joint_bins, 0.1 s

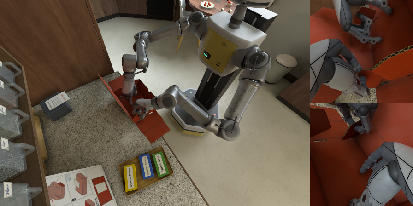R joints 62 41 -48 101 65 -70 26, 696 -63 921, -7 7 -99, 76 65 -1, 39, tips 12 11 134, 18 85 135, 7 47 75, -11 44 67. L joints 54 35 -41 107 40 -67 -8, 737 68 955, 54 11 -84, -40 91 -14, 0, tips 19 -44 122, 20 -58 123, 7 -48 68, -11 -47 60. Torso joints 636. Base. Camera 845 403 1647, -29 -44 -85, -83 55 0

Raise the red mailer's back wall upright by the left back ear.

127 128 128 129 126 129 131 98 128 128 128 128 128 128 128 128 129 128 128 128 127 129 128 129 127 131 126 0 129 122 124 130 134 123 128 128 128 128 128 128 128 128 128 128
